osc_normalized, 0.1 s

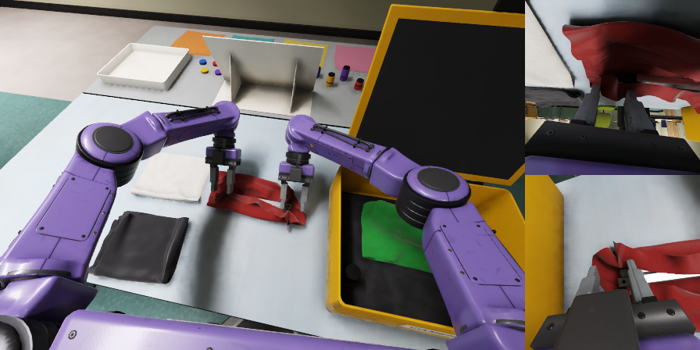R 451 -48 44, -70 1 -72, 9 99 -7, 46. L 487 167 45, -70 1 -72, -10 -99 9, 40. Base. Head 6 54. Camera 123 7 643, 58 6 -81, 10 -100 0

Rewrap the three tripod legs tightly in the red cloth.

[0.002, -0.008, 0.000, 0.000, 0.000, 0.000, 0.02, -0.003, 0.011, 0.006, 0.000, 0.000, 0.000, 0.15, 0.000, 0.000, 0.000, 0.000, 0.000]
